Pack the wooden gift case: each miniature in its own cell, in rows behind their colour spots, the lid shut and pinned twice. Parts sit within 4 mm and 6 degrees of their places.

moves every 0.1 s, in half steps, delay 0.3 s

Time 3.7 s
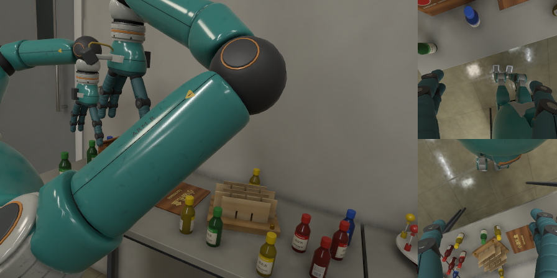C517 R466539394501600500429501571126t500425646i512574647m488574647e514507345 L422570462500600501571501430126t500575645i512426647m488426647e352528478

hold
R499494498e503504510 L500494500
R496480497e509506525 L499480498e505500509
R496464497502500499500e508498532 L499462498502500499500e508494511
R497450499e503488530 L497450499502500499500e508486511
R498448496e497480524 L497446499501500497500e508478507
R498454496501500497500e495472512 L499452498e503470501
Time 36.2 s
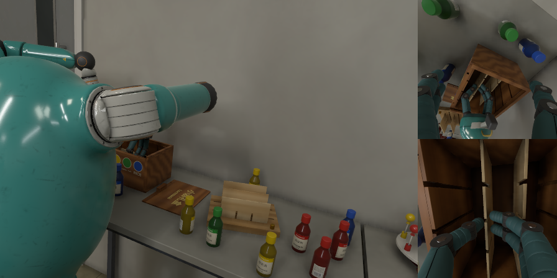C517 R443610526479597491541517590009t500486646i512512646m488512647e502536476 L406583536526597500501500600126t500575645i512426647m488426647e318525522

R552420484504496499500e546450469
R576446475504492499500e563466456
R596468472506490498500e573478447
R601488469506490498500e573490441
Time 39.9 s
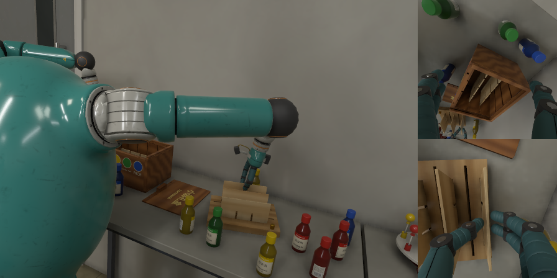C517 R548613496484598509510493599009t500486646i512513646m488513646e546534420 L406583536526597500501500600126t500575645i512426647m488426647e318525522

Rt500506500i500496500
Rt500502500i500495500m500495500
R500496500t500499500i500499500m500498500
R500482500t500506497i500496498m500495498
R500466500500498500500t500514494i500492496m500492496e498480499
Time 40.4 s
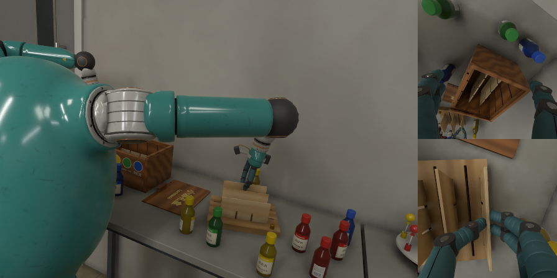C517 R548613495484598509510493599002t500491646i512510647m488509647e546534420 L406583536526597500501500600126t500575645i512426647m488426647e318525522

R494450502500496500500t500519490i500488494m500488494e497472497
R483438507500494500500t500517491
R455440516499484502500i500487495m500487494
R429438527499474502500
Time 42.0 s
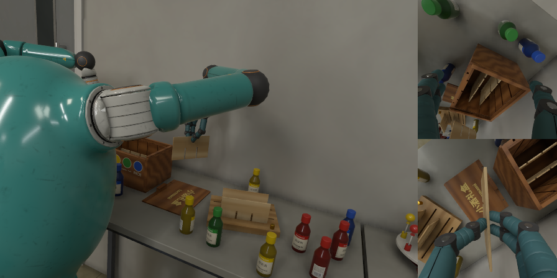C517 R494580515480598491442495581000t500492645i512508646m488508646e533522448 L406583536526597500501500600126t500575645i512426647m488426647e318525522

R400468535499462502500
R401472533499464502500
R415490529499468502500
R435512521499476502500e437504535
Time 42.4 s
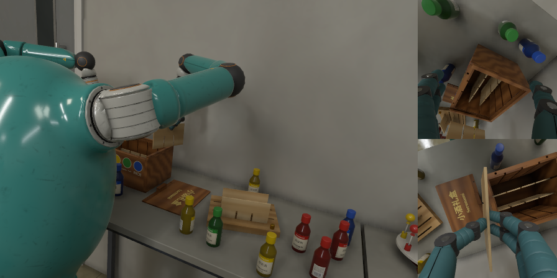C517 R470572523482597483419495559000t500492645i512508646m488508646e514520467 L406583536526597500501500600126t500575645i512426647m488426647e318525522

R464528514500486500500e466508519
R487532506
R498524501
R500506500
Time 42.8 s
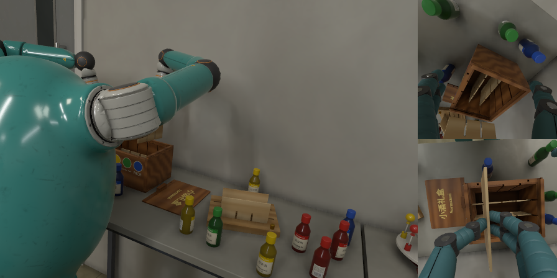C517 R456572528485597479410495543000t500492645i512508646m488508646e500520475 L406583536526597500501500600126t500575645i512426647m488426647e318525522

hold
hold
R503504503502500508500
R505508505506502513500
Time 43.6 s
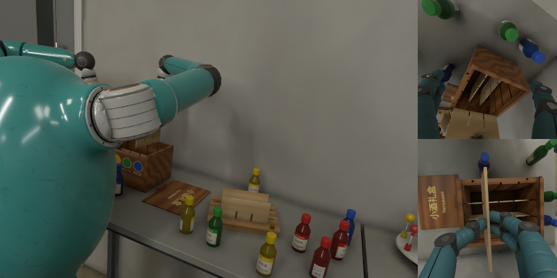C517 R456577529479596481410489543000t500492645i512508646m488508646e503524475 L406583536526597500501500600126t500575645i512426647m488426647e318525522

R502514501
R500510500502500499500
R497510497505500497500
R498510494509500495500
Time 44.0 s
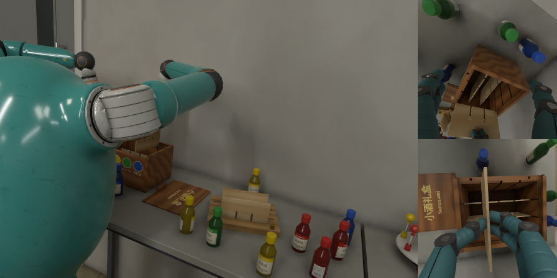C517 R456581529478596482411487543000t500492645i512508646m488508646e505527474 L406583536526597500501500600126t500575645i512426647m488426647e318525522

R497510495509500495500t500515493i500487494
R497508495507500496500
R499506496506500498500
hold
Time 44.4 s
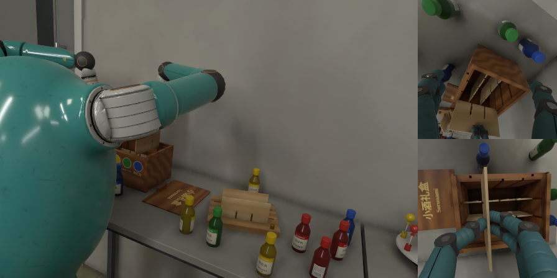C517 R456583528480597486410487543000t500492645i512508646m488508646e506527473 L406583536526597500501500600126t500575645i512426647m488426647e318525522

hold
hold
R498518501
R498536501499500498500
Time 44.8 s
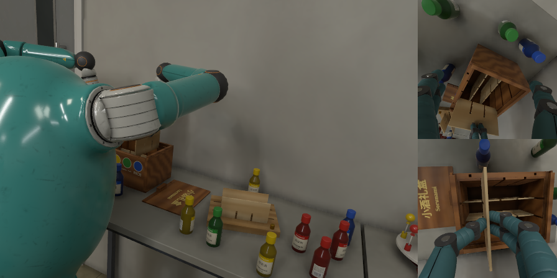C517 R455584528481598490410487542000t500492645i512508646m488508646e508527472 L406583536526597500501500600126t500575645i512426647m488426647e318525522

R499552498e499520502
R499558498501500498500e499520502
R499556498501500498500
R500548500499500496500
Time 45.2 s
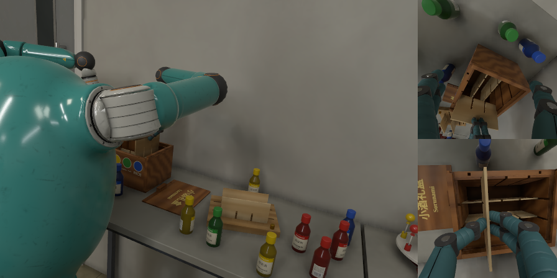C517 R455589528482598489410488542000t500492645i512508646m488508646e508529473 L406583536526597500501500600126t500575645i512426647m488426647e318525522

R500536500498500492500
R498528501495500489500
R496522501493500483500
R496520501490500480500
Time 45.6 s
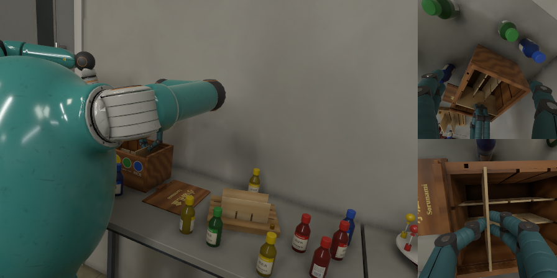C517 R455601527485598489410491542000t500492645i512508646m488508646e506534474 L406583536526597500501500600126t500575645i512426647m488426647e318525522

R496524501489500476500
R497526503489500474500
R496524501490500478500
R498522501493500483500
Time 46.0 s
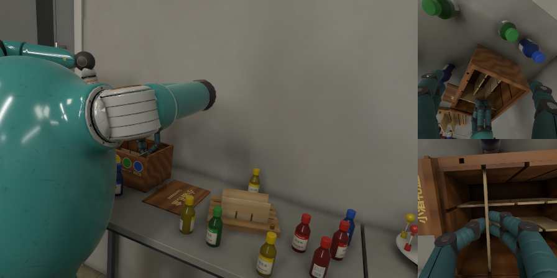C517 R455606527499598482410507542000t500492645i512507646m488508646e498535478 L406583536526597500501500600126t500575645i512426647m488426647e318525522

R500520500
R500518500
R500512500
hold
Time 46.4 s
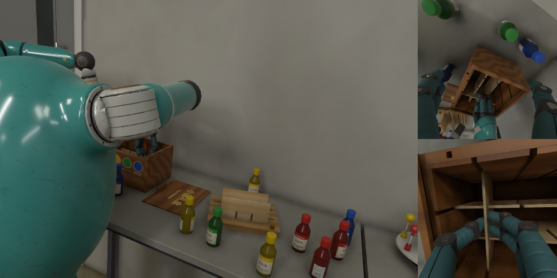C517 R454611528511597477411520541000t500491646i512507646m488507646e490537481 L406583536526597500501500600126t500575645i512426647m488426647e318525522

Rt500517491i500490495
hold
R502502499498500501500t500513493i500492496m500491496
Rt500504498i500497499m500497499
Rt500499500i500501500m500501500
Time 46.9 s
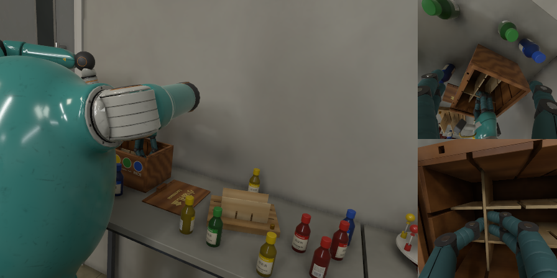C517 R454612528511597477411520542000t500491646i512507645m488507646e489539481 L406583536526597500501500600126t500575645i512426647m488426647e318525522

Rt500498500i500502500m500502500
Rt500497500i500504500m500504500
Rt500497500i500504500
Rm500503500
Rt500498500
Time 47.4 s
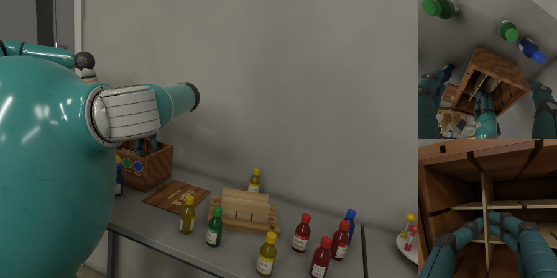C517 R455613528511597477411520541003t500489646i512508646m488509646e489539481 L406583536526597500501500600126t500575645i512426647m488426647e318525522

R500496500i500501501
R500478500i500501501
R502456499500502500500e506468498
R511430493502506499500e521450492
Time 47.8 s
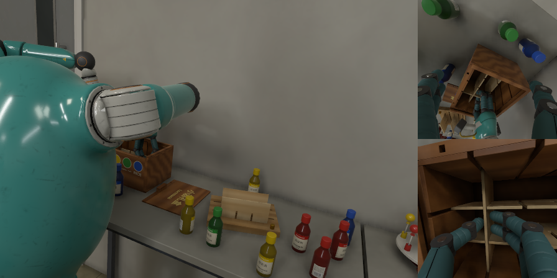C517 R455613528511597477411520541009t500486646i512512646m488512646e489539481 L406583536526597500501500600126t500575645i512426647m488426647e318525522

R525414485502510501500e541444485
R553420473503520503500
R578444460505528505500
R595468452505534505500
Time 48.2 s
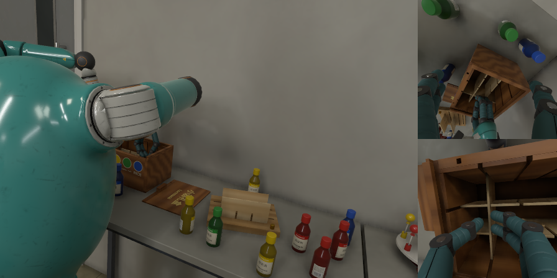C517 R456604527510597477412520543010t500486646i512513647m488513646e491533480 L406583536526597500501500600126t500575645i512426647m488426647e318525522

R600488448505538505500e605482428
R602500448505538505500e597488420
R602500448507538504500e591492414
R602498448507538504500e581492408
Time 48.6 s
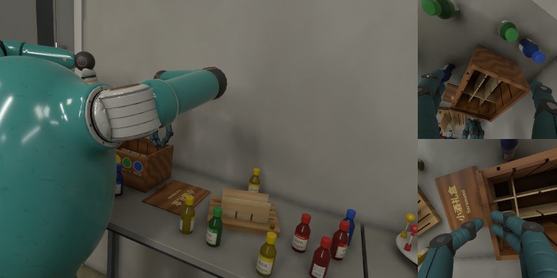C517 R470591519504598480421515560010t500486646i512513647m488513646e510524471 L406583536526597500501500600126t500575645i512426647m488426647e318525522

R602502448505538505500e572496406
R602498448507536504500e561494403
R601500446507536504500e552496399
R601498446507538504500e543494399
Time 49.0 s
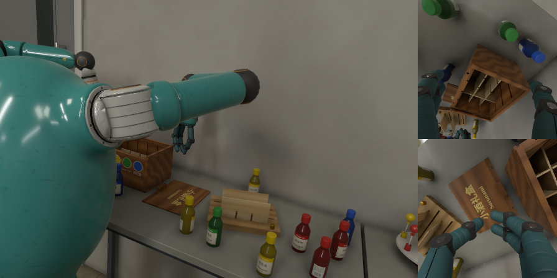C517 R492591508495599485441509580010t500486646i512513647m488513646e530522452 L406583536526597500501500600126t500575645i512426647m488426647e318525522

R601502446507538504500e534496404
R601504446505538505500e527498406
R602498448507538504500e517494410
R600508446507536504500
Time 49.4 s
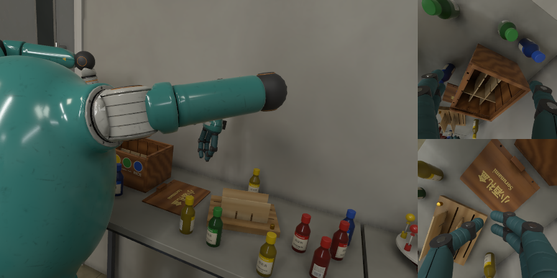C517 R513590497489599493465502594010t500486646i512513647m488513646e541521431 L406583536526597500501500600126t500575645i512426647m488426647e318525522

R596520447507534504500
R576544459505528503500
R554566471504520501500
R527564486502510501500
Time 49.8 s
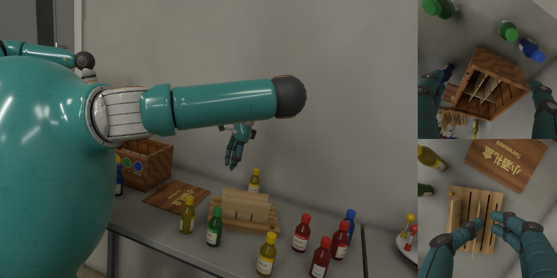C517 R537592484484599504496496600010t500486646i512513647m488513646e546521407 L406583536526597500501500600126t500575645i512426647m488426647e318525522

R511546495500504500500
R500524500
hold
hold
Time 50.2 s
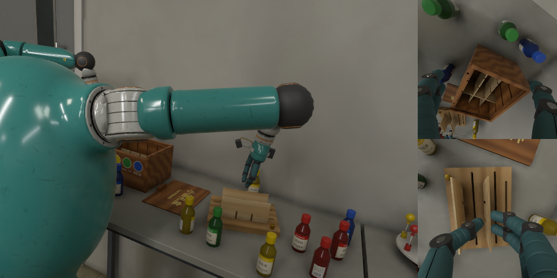C517 R547604479483598508509493599010t500486646i512513647m488513646e547525404 L406583536526597500501500600126t500575645i512426647m488426647e318525522

hold
R500508506
R499518511
R500524508
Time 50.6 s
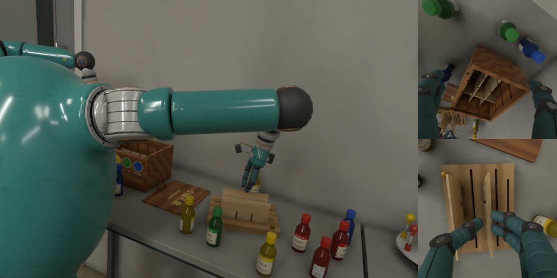C517 R547606479483598508509493599010t500486646i512513647m488513646e547525404 L406583536526597500501500600126t500575645i512426647m488426647e318525522

R501524504
R500522500
R500520500502500499500e500498506
R500512500e499494504
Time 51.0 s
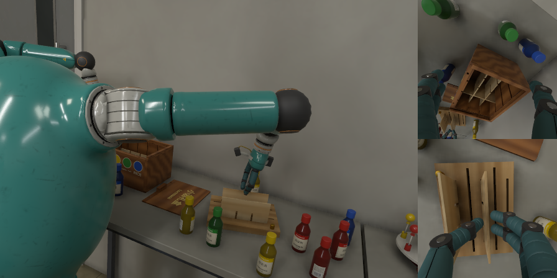C517 R547609481483598508509494599010t500486646i512513647m488513646e547527406 L406583536526597500501500600126t500575645i512426647m488426647e318525522

hold
hold
Rt500505499i500496500m500497500
Rt500506499i500495500m500496500
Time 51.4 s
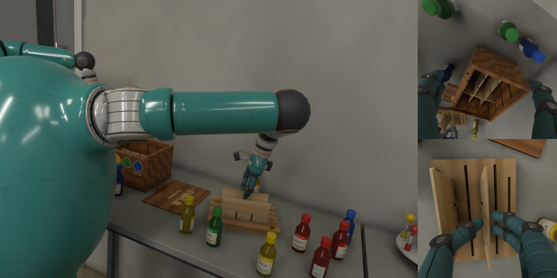C517 R547613481483598509509493599010t500486646i512513647m488513646e547527408 L406583536526597500501500600126t500575645i512426647m488426647e318525522

Ri500495500
Rt500505500i500495500m500496500
Rt500499500i500499500m500496500
Rt500499500m500496500
Rt500506497i500494497m500496498
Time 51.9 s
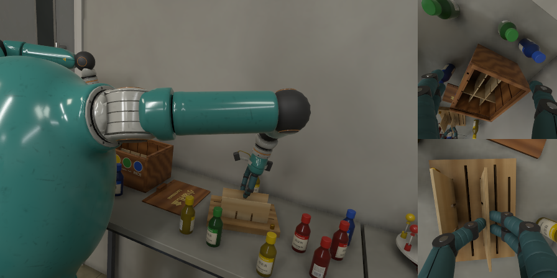C517 R547613481483598509509493599002t500490645i512509647m488509646e547527407 L406583536526597500501500600126t500575645i512426647m488426647e318525522

Rt500514493i500489495m500493496
R500498500t500519491i500486494m500490495
R500484500m500489495
R500466500t500516492
R498450501
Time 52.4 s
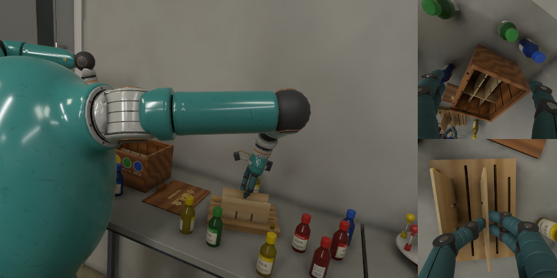C517 R547613480483598509509493599000t500491645i512508646m488507646e547527407 L406583536526597500501500600126t500575645i512426647m488426647e318525522

R495438503
R478424512498494501500
R459416523499486502500
R437428534499478502500
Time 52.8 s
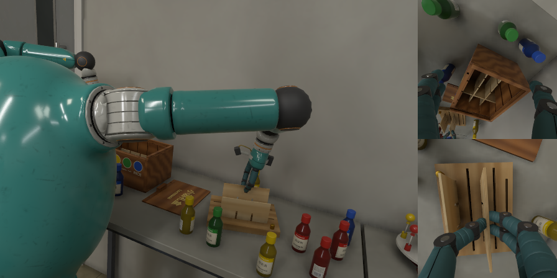C517 R546605481484598509509493599000t500492645i512508647m488507646e547524405 L406583536526597500501500600126t500575645i512426647m488426647e318525522

R420448542499472502500
R410466549499468502500
R404474553499468502500e488492570
R404478551498468501500
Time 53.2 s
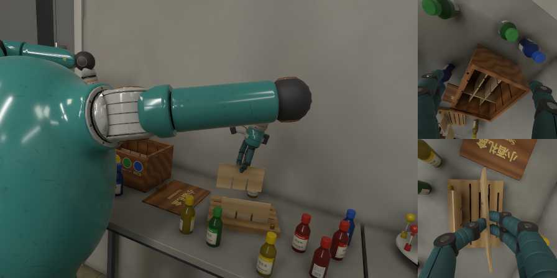C517 R538590485482598507500493600000t500492645i512508647m488507646e546520408 L406583536526597500501500600126t500575645i512426647m488426647e318525522

R406478550498468501500
R404480551499468502500
R404478551499468504500
R404478551499466502500e460494583
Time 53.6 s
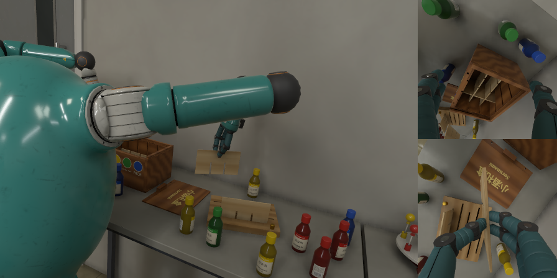C517 R516583496480598500473495596000t500492645i512508647m488507646e542519426 L406583536526597500501500600126t500575645i512426647m488426647e318525522

R404478551499466502500e452490585
R405478548499468502500e448492582
R405480548499468502500
R404478551499468502500
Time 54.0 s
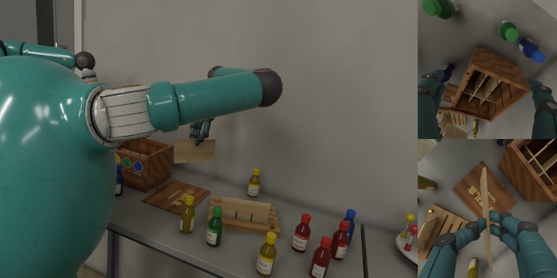C517 R498579506479598495453495588000t500492645i512508647m488507646e537519440 L407583536526597500501500600126t500575645i512426647m488426647e318525522

R404478551499468502500
R405478548499468502500
R405478548501468502500e408492568
R403480549501468502500e397490565
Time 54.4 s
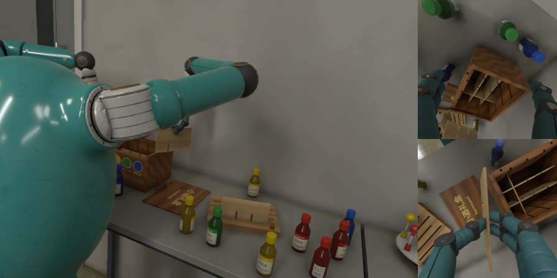C517 R475574518480597487431495573000t500492645i512508647m488507646e520518462 L406583536526597500501500600126t500575645i512426647m488426647e318525522

R407482548500468500500
R422502540498472501500
R440520531501480502500
R465532518501490502500
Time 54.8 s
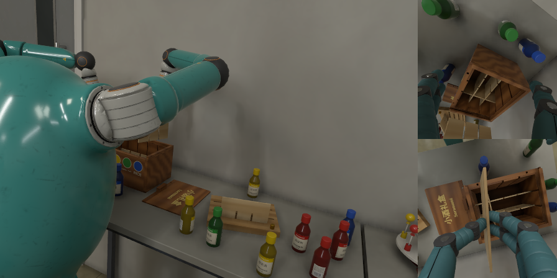C517 R455569528483597482416495554000t500492645i512508647m488507646e498517475 L406583536526597500501500600126t500575645i512426647m488426647e318525522

R488534507500496500500
R499522502
hold
hold
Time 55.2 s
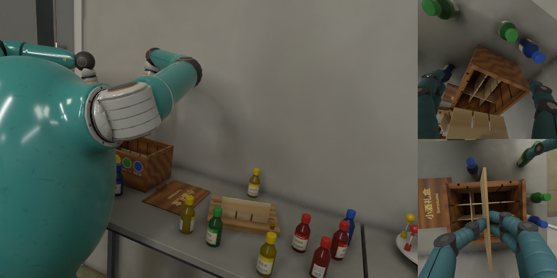C517 R444574534484596479410495543000t500492645i512508647m488507646e487522480 L406583536526597500501500600126t500575645i512426647m488426647e318525522

hold
R502504499504502507500
R504508501506504513500
R504514501505504511500
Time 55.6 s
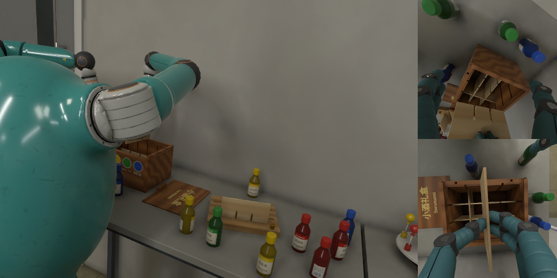C517 R444575534485597479410495542000t500492645i512508647m488507646e487522480 L406583536526597500501500600126t500575645i512426647m488426647e318525522

R502518501502502508500
R500520500501500504500
R498518501
R500516500502500499500t500515493m500488494
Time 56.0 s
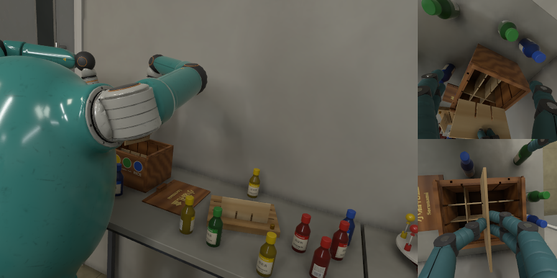C517 R445578534477596482411487544000t500492645i512508647m488507646e493525479 L407583536526597500501500600126t500575645i512426647m488426647e318525522

R500512500e504496499
R500510500505500497500e509492495
R499508496509500495500e515494494
R498510494509500495500
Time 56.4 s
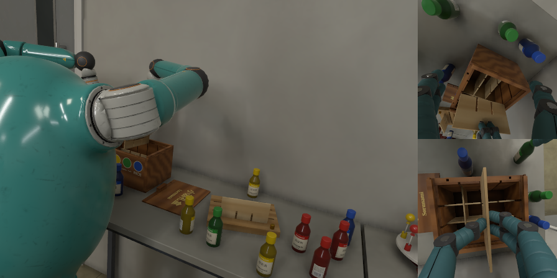C517 R444582534477596483411486544000t500492645i512507647m488507646e494526479 L406583536526597500501500600126t500575645i512426647m488426647e318525522

R498512492509500495500
hold
hold
R498500501
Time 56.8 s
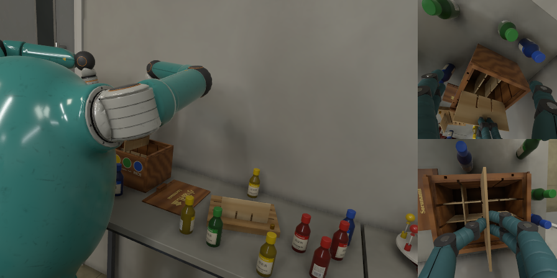C517 R444584533480597489411486543000t500492645i512507647m488507646e496525478 L406583536526597500501500600126t500575645i512426647m488426647e318525522

hold
hold
hold
R500516500
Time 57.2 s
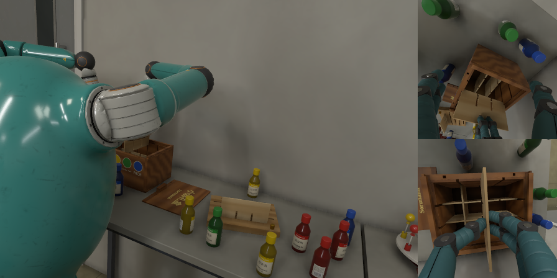C517 R444584533480598490411486543000t500492645i512507647m488507646e498525477 L406583536526597500501500600126t500575645i512426647m488426647e318525522

R500536500
R500554500
R500558500501500498500
R500556500
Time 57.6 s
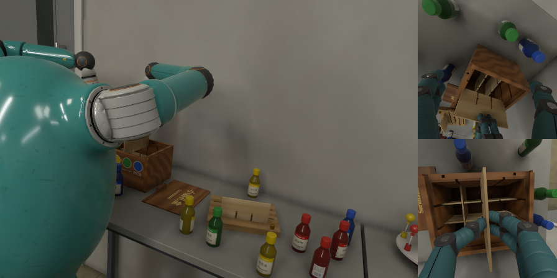C517 R444587533480598490411486543000t500492645i512507647m488507646e498526477 L406583536526597500501500600126t500575645i512426647m488426647e318525522

R500548500
R500536500e498514501
R500528500e498508501
R500530500e498512501
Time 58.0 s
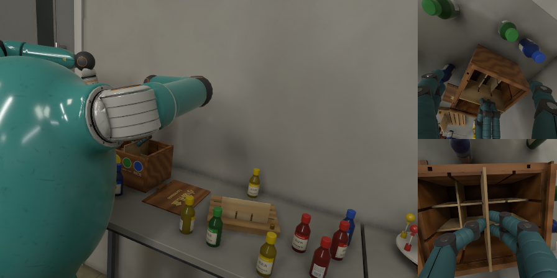C517 R444600533481598490411487543000t500492645i512507647m488507646e498534478 L406583536526597500501500600126t500575645i512426647m488426647e318525522

R500540500
R500536500
R500530500
R500524500
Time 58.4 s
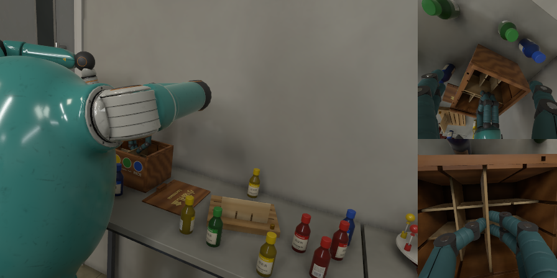C517 R444607533481598490411487543000t500492645i512507647m488507646e497537478 L406583536526597500501500600126t500575645i512426647m488426647e318525522

R500520500
hold
hold
hold
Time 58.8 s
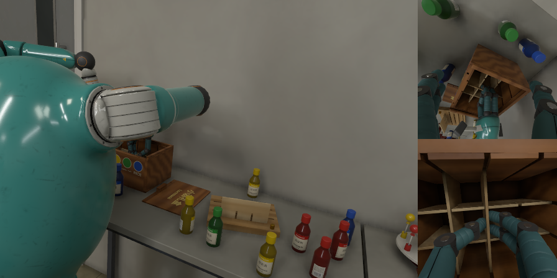C517 R444612533481598490411487543000t500492645i512507647m488507646e497540478 L406583536526597500501500600126t500575645i512426647m488426647e318525522

Rt500512495i500490496m500491496
Rt500504499i500497499m500497499
Rt500499500i500501500m500501500
Rt500498500i500502500m500502500
Rt500497500i500503500m500503500
R500502500t500497500i500503500m500503500
hold
Ri500502500
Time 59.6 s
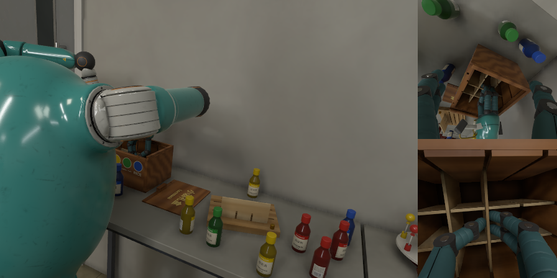C517 R444612533481598491411487543002t500490646i512509647m488509646e497541478 L406583536526597500501500600126t500575645i512426647m488426647e318525522

R500496500t500499500m500501500
R500480500t500499500m500501500
R502458499
R509432495500502500500
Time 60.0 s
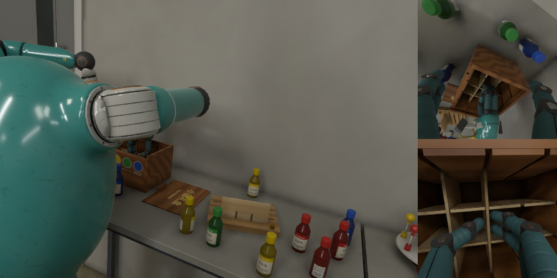C517 R444613533481598491411487543007t500487646i512512647m488512646e497541478 L406583536526597500501500600126t500575645i512426647m488426647e318525522

R521414486500506500500e531446485
R544420470500516500500e556444470
R567440455498524501500e577454455
R583466445498528501500
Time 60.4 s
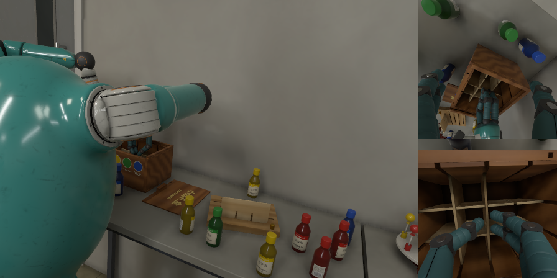C517 R444604532481598491411487543009t500486646i512512647m488512646e498536478 L406583536526597500501500600126t500575645i512426647m488426647e318525522

R588486443498530501500
R590498441496530499500
R592500440496530499500e575486424
R591500438498530499500e569484417
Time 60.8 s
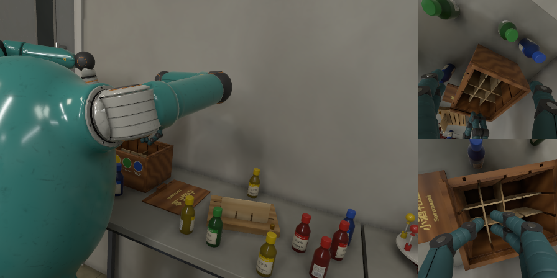C517 R460591522480598494420487559009t500486646i512512647m488513646e519526465 L406583536526597500501500600126t500575645i512426647m488426647e318525522

R591500438498530499500e564486413
R591500438498532501500e554488409
R591502438498532501500
R592498440498530499500
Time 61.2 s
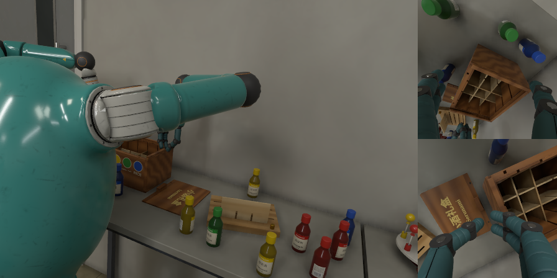C517 R479591509480598497436489576009t500486646i512512647m488513646e534523447 L406583536526597500501500600126t500575645i512426647m488426647e318525522

R591502438496530499500
R591500438498530499500
R591500438498530499500
R591500438498532499500e513486408
